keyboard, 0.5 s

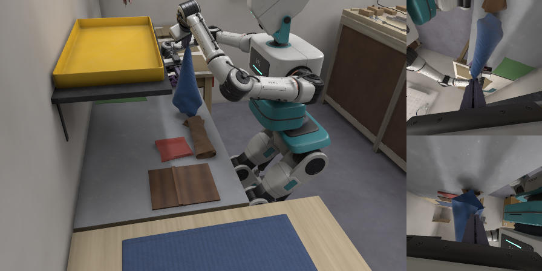R -67 626 1331, 41 34 -85, 90 0 44, 2. L -68 428 1298, -9 67 74, -82 36 -44, 2. Base. Camera 756, 1 56 83, 100 -1 0

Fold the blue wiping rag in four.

R> a1 r2 w4 i1 j1 z3 L> i1 q3 l1 x2
